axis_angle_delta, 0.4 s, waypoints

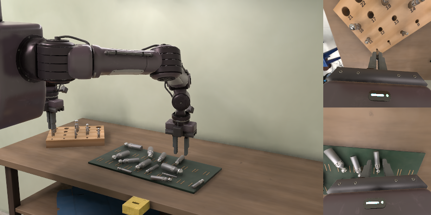R 595 -349 50, 8 1 -100, 11 -99 0, 30. L 489 208 89, 0 0 -100, -8 -100 0, 5. Base. Camera -659 -928 586, 85 45 -25, 47 -88 2

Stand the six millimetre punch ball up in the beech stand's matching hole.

right position: 0.1 0.1 0.0; rotation: 0.07 -0.41 0.91 0.2
left position: 0.0 0.0 0.0; rotation: -0.25 0.93 0.27 0.1; gripper: 0.0
base: 0.0 0.0 0.0
